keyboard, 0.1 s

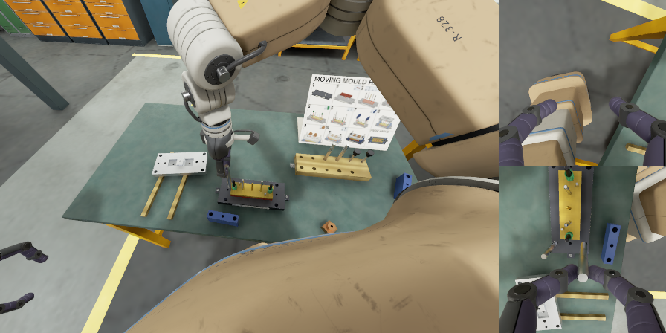R -64 394 261, 1 100 0, -11 0 -99, 8, tips 0 -12 145, 0 12 146. L -491 460 6, 0 100 0, -25 0 97, 58, tips 0 38 145, 0 -37 146. Base. Head -24 56. Camera 631, 0 83 56, 100 0 0

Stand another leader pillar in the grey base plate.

R> a8 f18 s2 x8
